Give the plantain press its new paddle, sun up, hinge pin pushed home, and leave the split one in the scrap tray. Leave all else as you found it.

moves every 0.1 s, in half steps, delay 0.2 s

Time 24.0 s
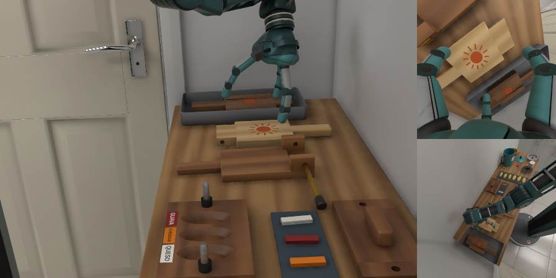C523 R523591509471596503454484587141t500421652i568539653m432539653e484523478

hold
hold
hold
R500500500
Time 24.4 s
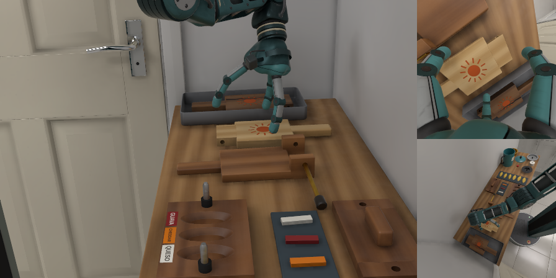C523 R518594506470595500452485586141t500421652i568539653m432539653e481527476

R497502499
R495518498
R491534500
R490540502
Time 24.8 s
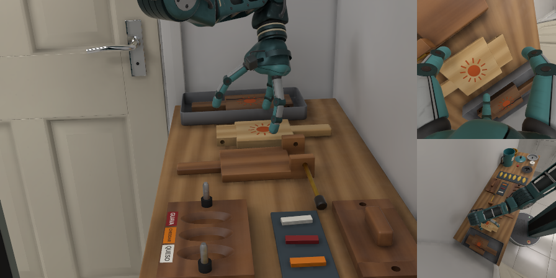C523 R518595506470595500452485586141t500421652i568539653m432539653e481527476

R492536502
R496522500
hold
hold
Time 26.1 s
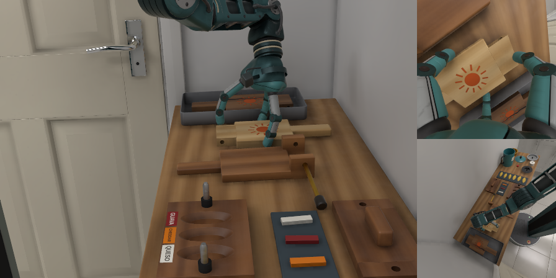C523 R516603506469595500452485586121t500426652i552530653m437536652e481526477

Rt500522501i482490499m527485500
Rt500521501i480489498m527484500
R500496500i487493498m526485499
R500488500i495497499
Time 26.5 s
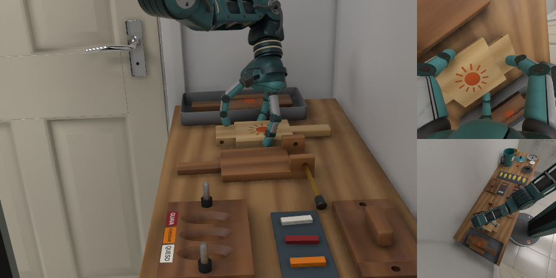C523 R516603506469595500452485586106t500429653i538522652m441534653e481526477

R503476503
R511464506
R522454510502504499500
R533448518502512499500
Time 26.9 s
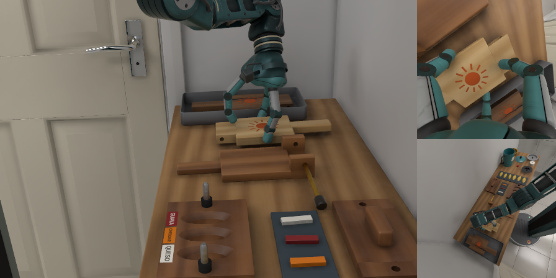C523 R517600507469595500452485586099t500429652i530517651m441534652e480527476

R533456524505524496500
R526476528506534493500
R517492527507540492500
R514492526508542494500
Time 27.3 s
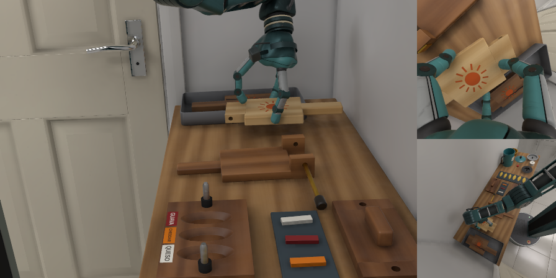C523 R523591511472596506463483591099t500429652i530517651m441534652e485522478

R515494524508544494500
R517496523508544494500
R517496523508542494500
R517496523508542494500
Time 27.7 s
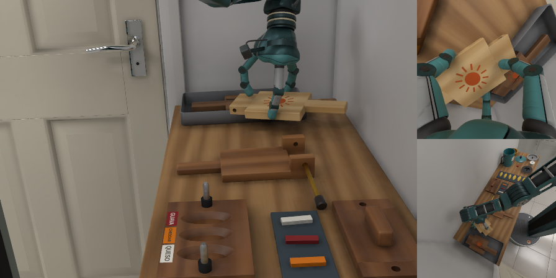C523 R526590517480596519492479597099t500429652i530517651m441534652e488518479

R516496521509542496500
R516496519509542496500
R516496517509542496500
R517496514507544497500
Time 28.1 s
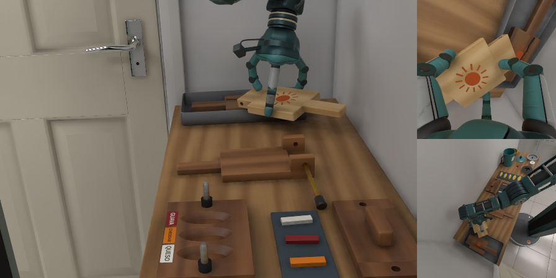C523 R530589522491595530522473594099t500429652i530517651m441534652e490517479

R517496512505544497500
R516496510505542497500
R514496507505542497500
R513496505505544497500
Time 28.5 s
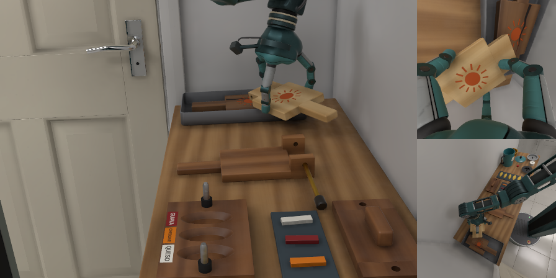C523 R534589525504594535550468581099t500429652i530517651m441534652e491517478

R512496501504544498500
R509496496502544499500
R508496494502544499500
R507498490500542500500
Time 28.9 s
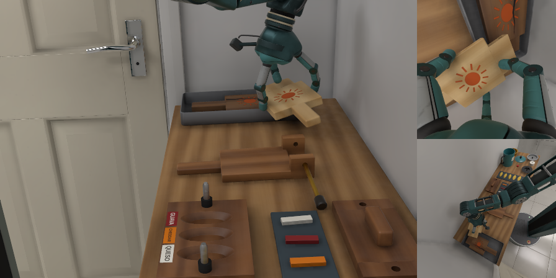C523 R538588526517592535572465560099t500429652i530517651m441534652e490520475

R506498489500542500500
R503498483500544500500
R499498478499544498500
R497498475499544498500
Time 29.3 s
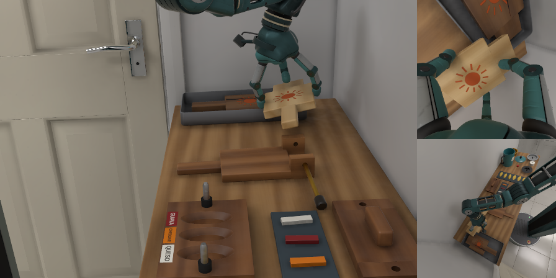C523 R539588524527592528587465533099t500429652i530517651m441534652e488523473

R494498472500544500500
R492498468500544500500
R490498465500542500500
R486500460503542501500
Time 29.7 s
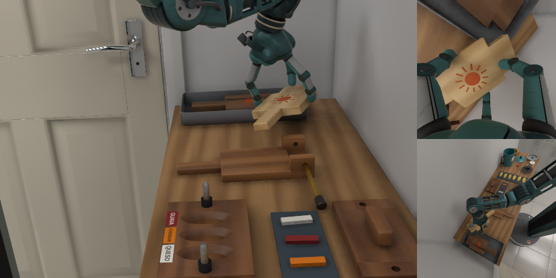C523 R539588518535592517593464503099t500429652i530517651m441534652e483529469

R482500456505544502500
R478500453507544501500
R475500450510542502500
R471502447512542503500
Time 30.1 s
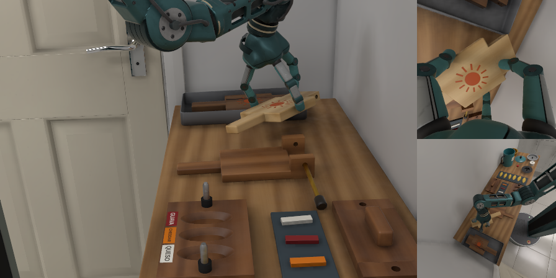C523 R536588509538592508590465472099t500429652i530517651m441534652e477536462

R468500444515540504500
R466500441515540504500
R464500435516540506500
R457500430517538508500
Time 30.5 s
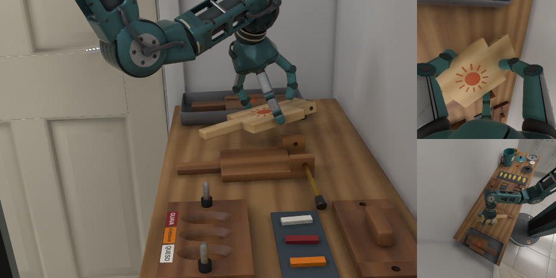C523 R529588497538592506577472443099t500429652i530517651m441534652e467543452

R453502422513536509500
R452506419507534510500
R454512424502526508500
R461514439498516505500
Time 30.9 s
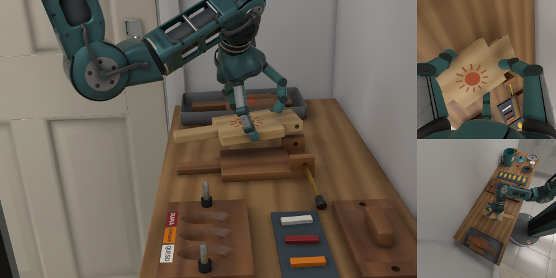C523 R520589482534594506559483421099t500429652i530517651m441534652e453549441

R475512461497510503500
R490506483
R498500496
R500498500498500501500
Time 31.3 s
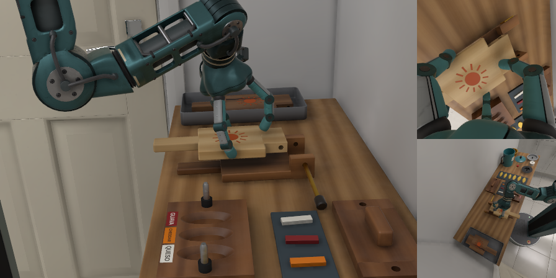C523 R512591471532595502550485415099t500429652i530517651m441534652e442550435

hold
hold
R504498500
R511500499501498497500
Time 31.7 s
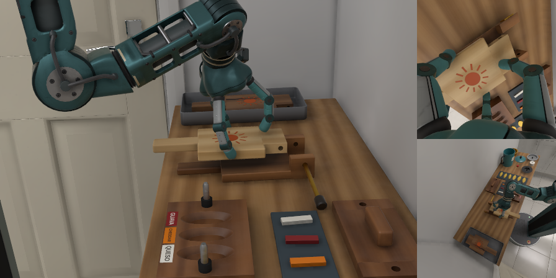C523 R512591470531595501550484415099t500429652i530517651m441534652e442550435

R522508499
R530518499
R536522501
R536522501
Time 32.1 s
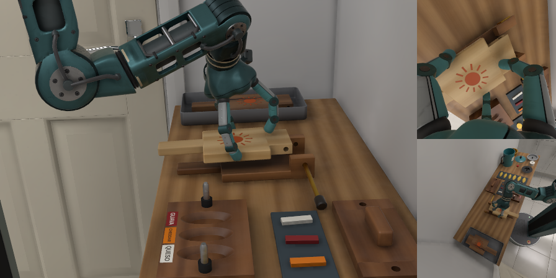C523 R516593470533595502551484415099t500429652i530517651m441534652e443550436

R527518501
R515516500
R507508501
hold
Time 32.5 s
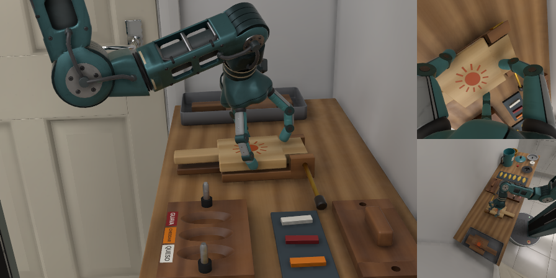C523 R522597470532595501551484415099t500429652i530517651m441534652e449549437

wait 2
Rt500510501m514493501
Rt500499500m500500501
Ri501501500m499500500
R499494498t500499500i502501500m499500500
R499482498t500499500i503502500m499500500
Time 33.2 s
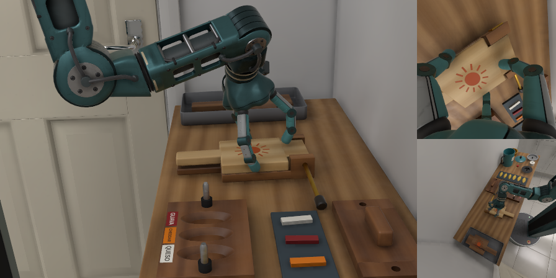C523 R523598471533595501551484415101t500428652i530517651m439535652e450549437

R500470500t500498500i503502500m499501500
R500468500t500495500i512507501m493504500
R500472500t500493500i522512502m489506500
R500482500t500495500i526515501
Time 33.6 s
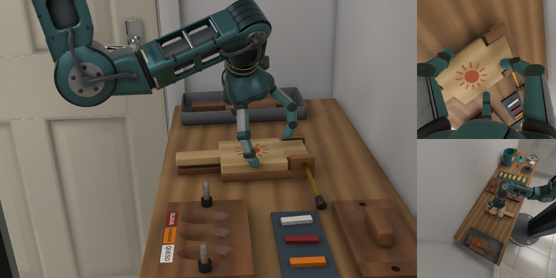C523 R523595470533595502551484415106t500426652i533519651m438536652e450549437

Rt500499500i522513500
Rt500504500m501499500
Rt500505500m503498500
R500498500t500510500i497498500
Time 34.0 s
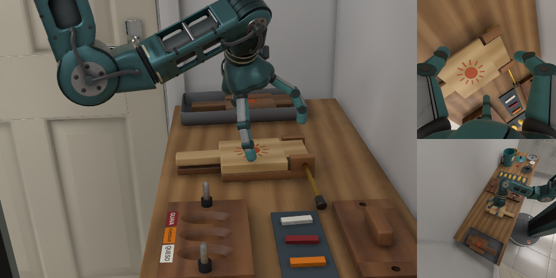C523 R523591470533595502551484415139t500420652i559534653m427542652e451549438

R500486500502502499500t500513500i491495500m506497500
R501474497t500510500i490494500m510494500
R502476490504508500500i490494500m510494500
R503484483509514500500t500503500i490494500m510494500
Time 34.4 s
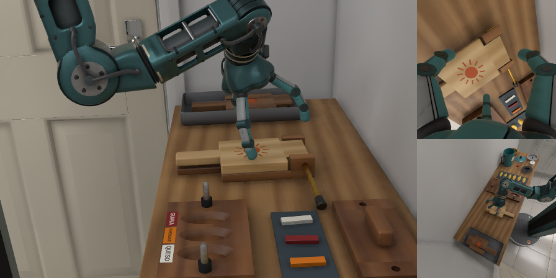C523 R523589471533594502550484415129t500431652i560535653m431540652e451549438

R503494479511518499500t500503500i490494500m510494500
R504500476511518499500t500505500i490494500m510494500
R504500476511520499500t500507500i490494500m510494500
R506500475511520499500t500508500i490494500m510494500
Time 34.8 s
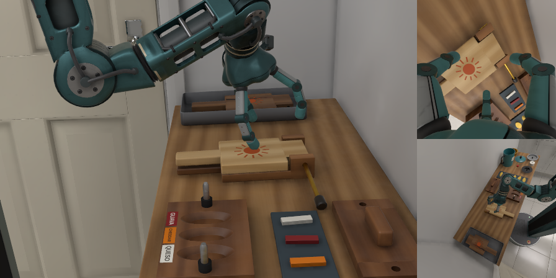C523 R523586468533594504543489410104t500438652i548527652m445532653e450549437

R507502477511520499500t500508500i490494500m510494500
R505502478511520499500t500508500i490494500m510494500
R504502476511520499500t500509500i489494500m510494500
R506504475511520499500t500512500i489494500m510494500
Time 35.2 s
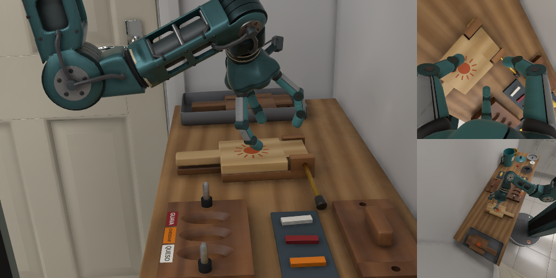C523 R525586462534594507529497404079t500447652i536521653m457525653e447550435

R507506477511520499500t500512500i489494500m511494500
R509506476511520499500t500512500i495497500m511494500
R511508477513520499500t500512500i496498500m511494500
R511510477511520499500t500512500m505497500
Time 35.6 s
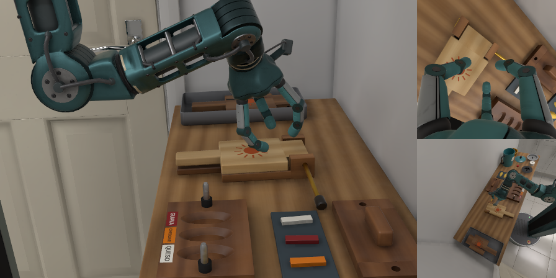C523 R526587457536593510514505401051t500461652i523513653m470518653e444550434

R511510477511518499500t500510500i498499500m505497500
R511510475511518499500t500505500
R511512477511520499500t500502500i497498499m504498499
R514514478511520499500t500506498i491495496m510494496
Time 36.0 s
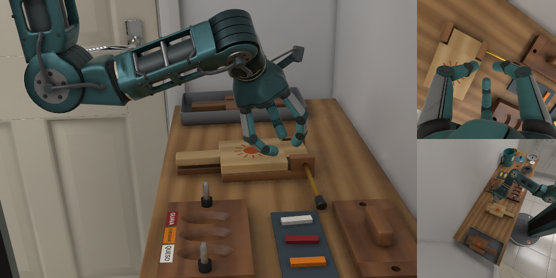C523 R528589452538592512500513401031t500476653i519511653m479512653e442550434

R516516477511520499500t500501500i501500500m501500500
R518514476511520499500
R516514477511520499500t500498501
R514516478511520499500i502501501
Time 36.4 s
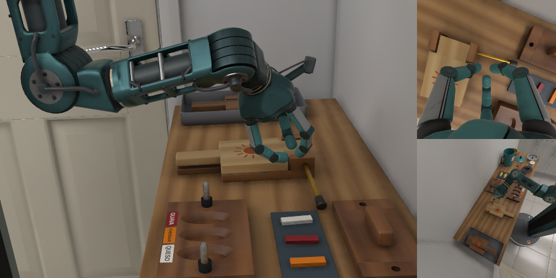C523 R531592447540591514486522403018t500480652i514508651m486508651e441550434

R512514479511518499500
R513512481509516500500
R512510483508512498500
R509510487506510499500
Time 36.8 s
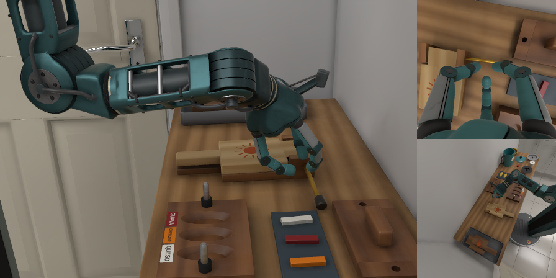C523 R534595443542589516472529409026t500479653i519511653m482510652e441550434

R507508490504508500500
R506504493502506499500
R503502497502504499500
hold
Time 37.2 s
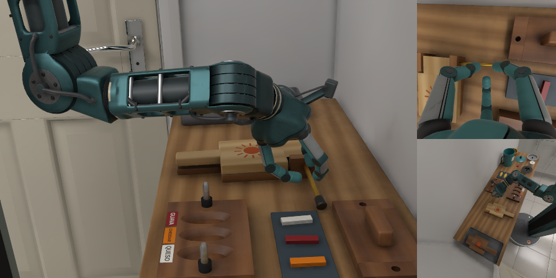C523 R536597440543588517465534413026t500479653i519511653m482510652e442550433

hold
R506514504500500496500
R514528507499502489500
R517534508499502487500
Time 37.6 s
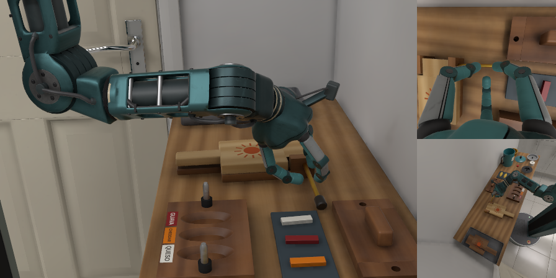C523 R537597439544588517464535414026t500479653i519511653m482510652e442550433

R514532507499502489500
R511520504
hold
hold
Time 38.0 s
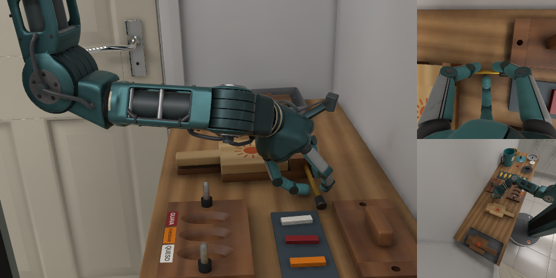C523 R540603441551585516465537414026t500479653i519511653m482510652e442550433

hold
R498502501t500505500i495497500m504498500
R498504501
Rt500505500i495497500m505497500
Rt500505500i495497500m505497500
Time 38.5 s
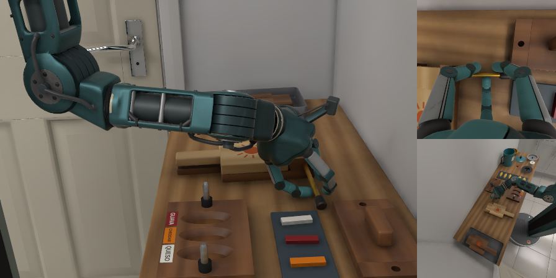C523 R541604441551584516466537414024t500480653i518510653m483510653e442550433

Rt500502499i497498498m503498498
R500498500499500498500t500505497i493496496m507496496
R498494501493502499500t500505497i493496496m507496496
R495490503487506500500
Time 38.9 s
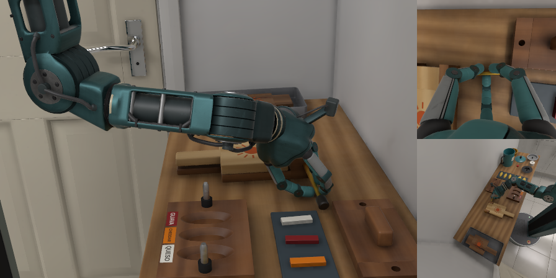C523 R541605441551584516466537414013t500486653i512507653m487508653e442550433

R495488503482508499500
R495488504484508499500
R497492512490504498500m508496496
R499496518t500503499i495497498m508495496
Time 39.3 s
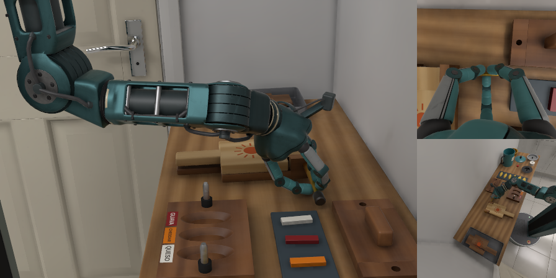C523 R540603441552585507463530412008t500488651i509505651m487508652e439550434

R499498522
R498500525i495497497
R497500528500500500500
R498500525
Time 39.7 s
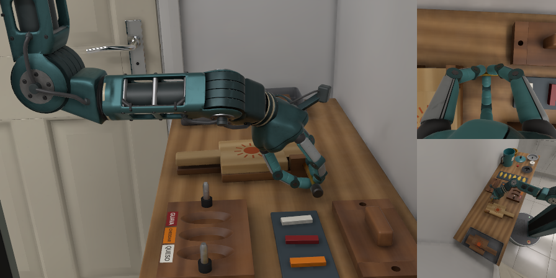C523 R540602444553585502461527412007t500489650i508505651m487508652e437550435

R499500516
hold
hold
hold
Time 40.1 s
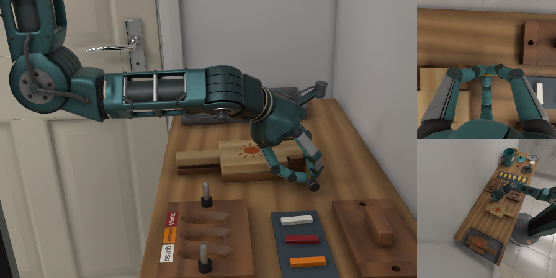C523 R539602449553585502461527412007t500490650i508504650m487508652e436550434

hold
Ri497498498
Rt500499500i500500499m505497497
Rt500494501i505503501m500500499
Rt500491502i509505502m496502500
Rt500491502i509505502m496502500
Rt500495501
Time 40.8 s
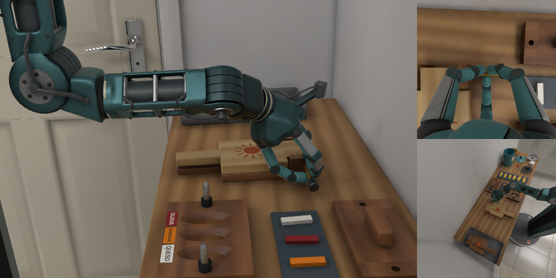C523 R539602449553585502461527412010t500488651i509505650m486508652e436550434

R499496498
R491482489
R482468475498500496500
R489472448500500491500t500501500
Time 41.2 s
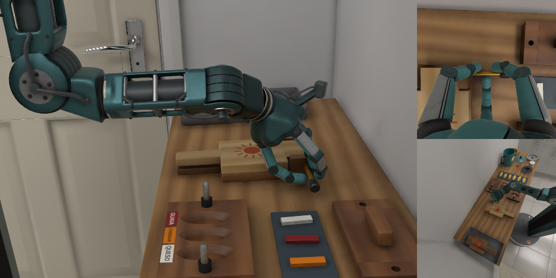C523 R539602449553585502461527412025t500479652i518510652m483510652e436550434

R501488427500502487500
R515502432501502484500
R520510453500500487500
R524516480500500491500
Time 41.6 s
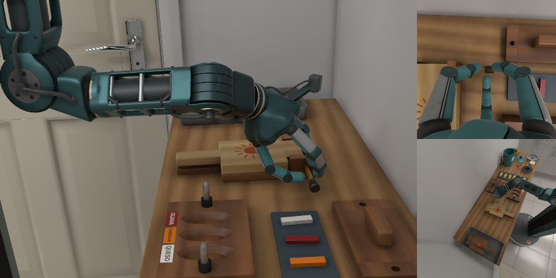C523 R537597439558581502463529412025t500480652i518510652m482510652e433550436

R520518506499500494500
R511510528i499500500
R501502541
R498498547
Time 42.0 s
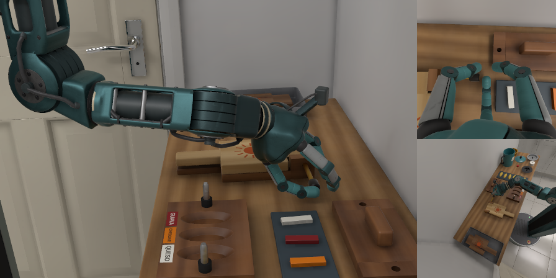C523 R542599434564577503465532412024t500480652i518510652m482510652e436550435

R497498546
R498500543
R498500538
R499498531
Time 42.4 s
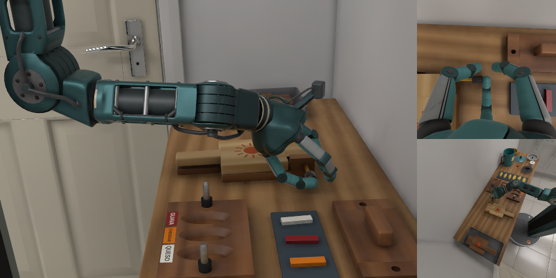C523 R542599443564576502465532412024t500480652i518510652m482510652e434550435

R499498522
R499500512
hold
hold
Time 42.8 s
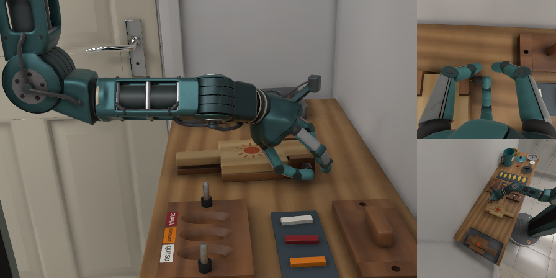C523 R542599450564576502465532412024t500480652i517510652m482510652e433550434

hold
R490484492t500494500i505503500m495503500
R478466486t500488500i510506500m490506500
R473446490t500484500i514508500m486508500
